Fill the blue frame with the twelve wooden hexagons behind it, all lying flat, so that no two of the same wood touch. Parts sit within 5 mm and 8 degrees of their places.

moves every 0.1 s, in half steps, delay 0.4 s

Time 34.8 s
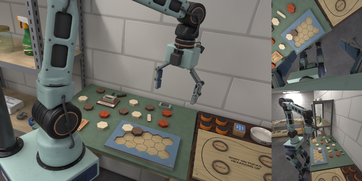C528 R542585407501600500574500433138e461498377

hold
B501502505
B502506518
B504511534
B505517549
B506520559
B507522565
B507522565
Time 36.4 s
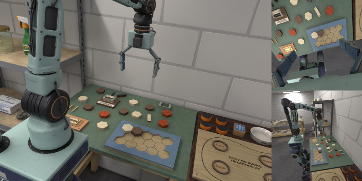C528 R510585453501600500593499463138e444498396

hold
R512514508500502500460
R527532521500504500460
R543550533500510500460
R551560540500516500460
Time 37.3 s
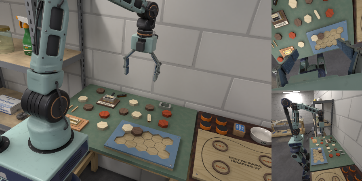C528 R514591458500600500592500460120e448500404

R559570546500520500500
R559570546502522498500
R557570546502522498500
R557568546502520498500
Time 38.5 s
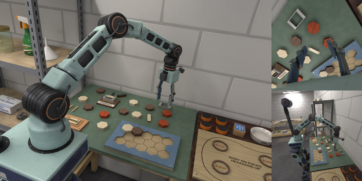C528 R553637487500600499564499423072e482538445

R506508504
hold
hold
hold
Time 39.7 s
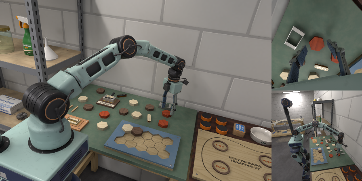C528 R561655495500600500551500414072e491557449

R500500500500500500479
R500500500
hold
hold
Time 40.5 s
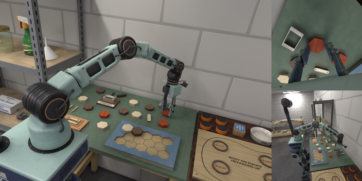C528 R561658494500600500551500414051e491558450

R482452431500512500500e471424479
R479462415500514502500e469424473
R475476409500512502500
R475486407498512502500
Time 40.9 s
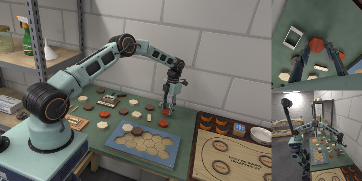C528 R560654493501600500550500413051e490554449

R477492407498512500500
R477498405498514500500
R475500405498514502500
R477504407498512502500
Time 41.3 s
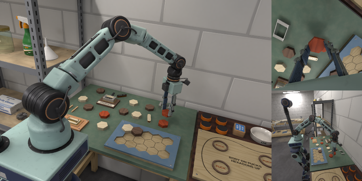C528 R555645475500600501542501409051e483536442

R477508405498512500500
R477512405500512500500
R477514409500514500500
R480518421498514502500
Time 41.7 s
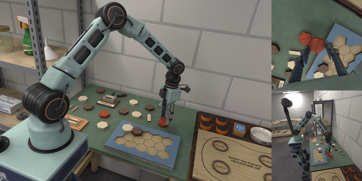C528 R550645454500600501532501405051e479525434

R486518440498512502500
R491516464498508500500
R495512480500506500500
R498506492
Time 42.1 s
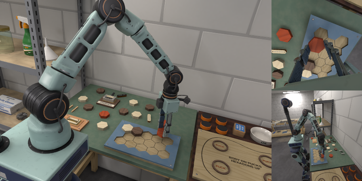C528 R544647434501600501523501403051e478519426

hold
hold
hold
R500502500
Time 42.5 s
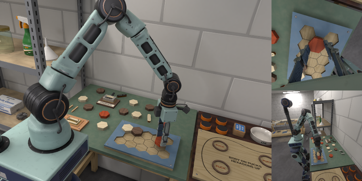C528 R542651424500600500516500401051e480518423

R498504498
R498508498
R500510500
R500510500
R500510500
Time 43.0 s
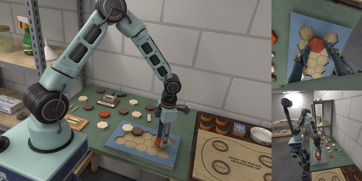C528 R542651424500600500516500401051e480518423

R500512500
R500510500
R500506500
hold
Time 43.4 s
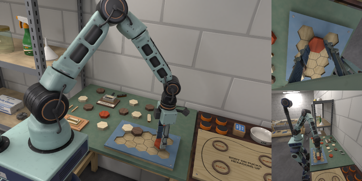C528 R542653424500600500516500401051e481519423

hold
R500500500500498500510
R500500500500498500507
R500500500500500500500
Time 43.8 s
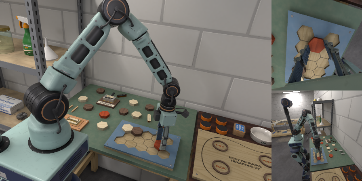C528 R542655424500600500516500401051e482520424

hold
R500494502500500500514
R500476504e484492504
R500458516
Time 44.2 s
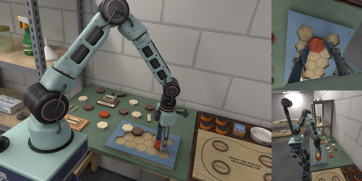C528 R542655424500600500517500401058e482520424

R497454546500498500500
R494458576
R491472596498496500500
R491482602
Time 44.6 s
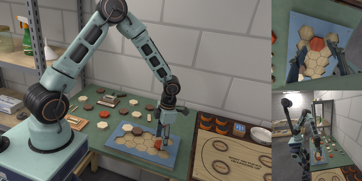C528 R542652425500600500516500401072e481519424

R491490606500498500500
R493492608502496500500
R493494608
R491496606500498500500
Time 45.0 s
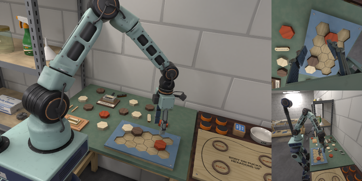C528 R540644442500600500519500402072e474518428

R491498606500496500500
R491500606502496500500
R491502604
R491506606502496500500
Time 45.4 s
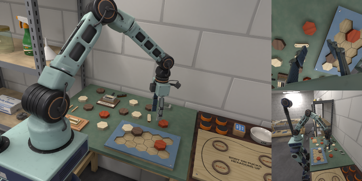C528 R539642466500600500520500402072e471523437

R493512602
R493522592502496500500
R494536562
R497542536502498500500e503542524
